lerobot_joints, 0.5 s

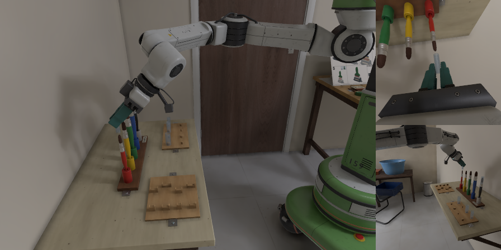R joints 46 97 -95 67 -116 54 -129, 1070 -160 234, 69 -22 -69, 31 95 1, 14. Torso joints 389. Camera 1158 489 526, -39 -80 -46, -89 46 -4
{"j1.pos": 45.8, "j2.pos": 96.6, "j3.pos": -95.0, "j4.pos": 66.5, "j5.pos": -115.9, "j6.pos": 53.5, "j7.pos": -129.5, "grip.pos": 15, "t1.pos": 389.2}

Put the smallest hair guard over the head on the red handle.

{"j1.pos": 45.6, "j2.pos": 94.5, "j3.pos": -96.6, "j4.pos": 66.3, "j5.pos": -117.9, "j6.pos": 51.7, "j7.pos": -128.7, "grip.pos": 13, "t1.pos": 389.2}
